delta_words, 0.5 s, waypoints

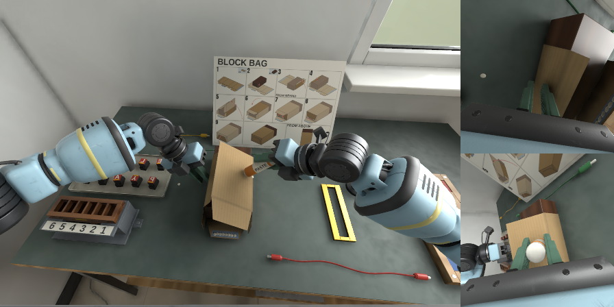R 88 430 347, -58 65 48, 72 69 -7, 27. L -81 513 353, 45 89 -5, 89 -45 -8, 15. Base. Head 0 49. Camera 563, 0 75 66, 100 0 0

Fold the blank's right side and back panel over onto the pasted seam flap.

R left 64 away 6 tipright 2 close 26 L right 0 tipaway 0 open 1 B500500500
